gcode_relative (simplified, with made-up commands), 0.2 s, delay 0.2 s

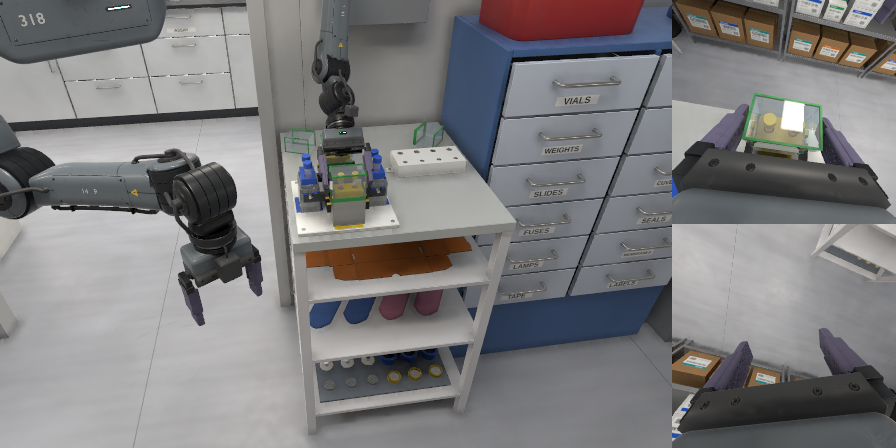R 463 14 132, 0 0 -100, 0 100 0, 94. L 282 415 127, 67 -38 -64, -49 -87 0, 94. Base. Camera 1000 -174 679, -64 49 -59, 62 79 -1

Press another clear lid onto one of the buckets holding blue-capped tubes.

T2 G91 G1 X-6.0 Y18.2 Z36.8 A0.4 B1.1 C4.9 S85.0
